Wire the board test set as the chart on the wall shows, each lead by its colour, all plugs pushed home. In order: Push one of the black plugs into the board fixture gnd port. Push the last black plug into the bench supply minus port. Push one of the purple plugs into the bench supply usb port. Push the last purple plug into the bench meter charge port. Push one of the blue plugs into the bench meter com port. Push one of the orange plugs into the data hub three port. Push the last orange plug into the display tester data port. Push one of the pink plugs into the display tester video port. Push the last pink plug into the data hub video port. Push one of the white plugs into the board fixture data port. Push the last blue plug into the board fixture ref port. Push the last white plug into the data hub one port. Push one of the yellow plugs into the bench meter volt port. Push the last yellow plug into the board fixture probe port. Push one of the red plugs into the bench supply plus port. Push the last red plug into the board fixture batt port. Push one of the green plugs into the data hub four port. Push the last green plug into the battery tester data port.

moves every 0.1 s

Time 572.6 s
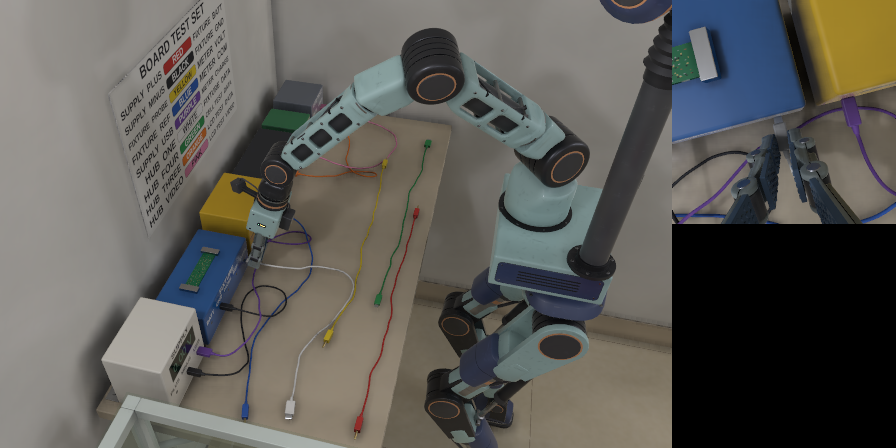C543 R457755493475597506525501597012e538628476

R495499502
R493499502
R491499503
R490500503
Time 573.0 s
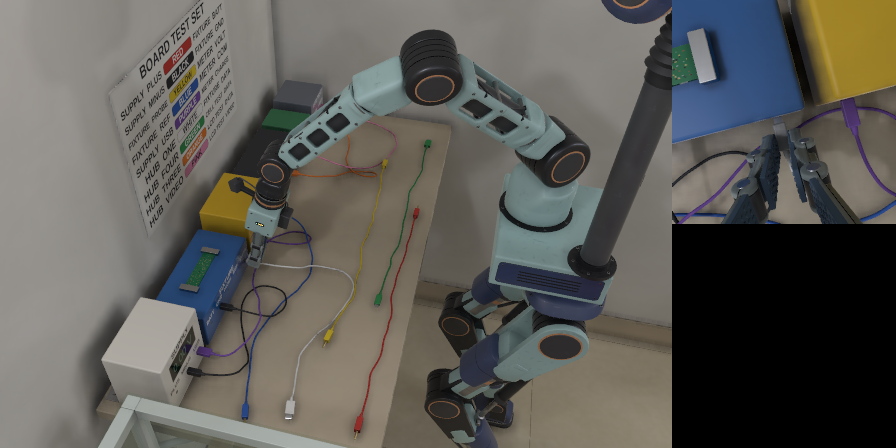C543 R457755494477597505525500597012e537629476

hold
R489500503
hold
hold
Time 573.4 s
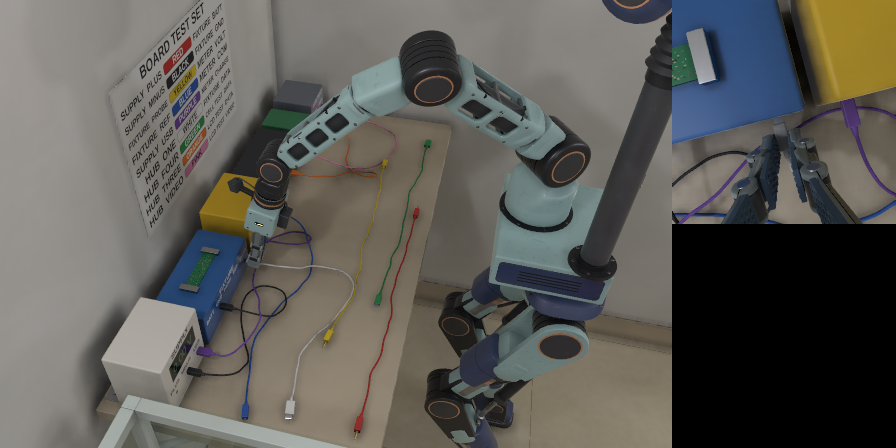C543 R457755494478597505525500597012e537629477

R489499503
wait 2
R494499502
R499499501
R500499500
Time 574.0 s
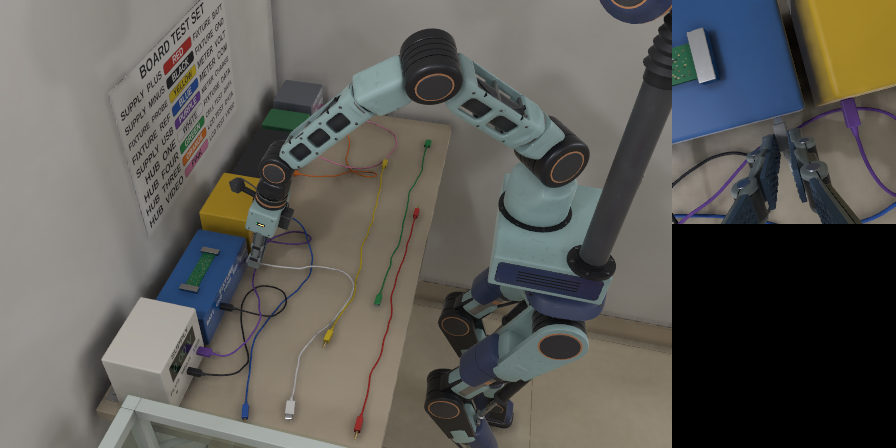C543 R457755494476597506525501597012e538628477

hold
hold
hold
R498499501
R497499501
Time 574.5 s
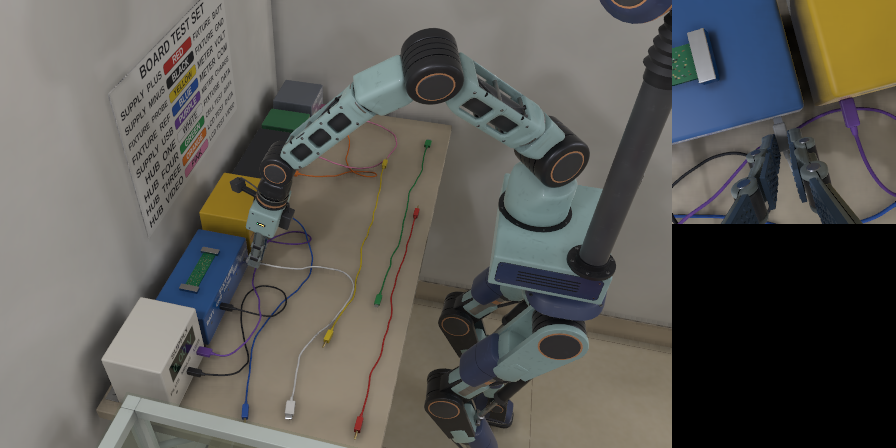C543 R457755494476597506525501597012e538628476

hold
hold
R497499501
hold
